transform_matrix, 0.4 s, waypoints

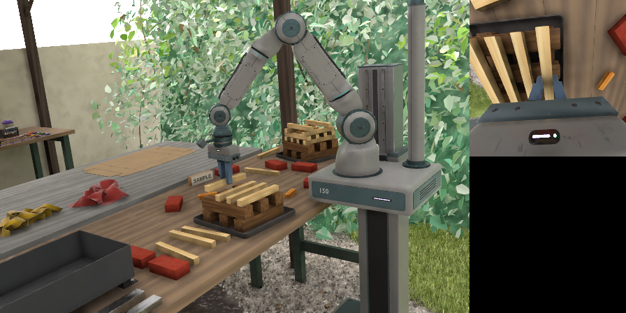R 338 -346 128, 0 0 -100, -10 -100 0, 19. Base. Camera 1495 692 585, -74 -63 -24, -63 77 -9
matrix: 0.995 -0.096 -0.001 0.338 -0.096 -0.995 -0.005 -0.346 -0.001 0.005 -1.000 0.128; gripper: 0.019
base: 0.000 0.000 0.000

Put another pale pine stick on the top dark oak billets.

matrix: 0.997 -0.083 -0.009 0.337 -0.083 -0.997 -0.005 -0.347 -0.008 0.005 -1.000 0.103; gripper: 0.029
base: -0.001 0.000 0.000
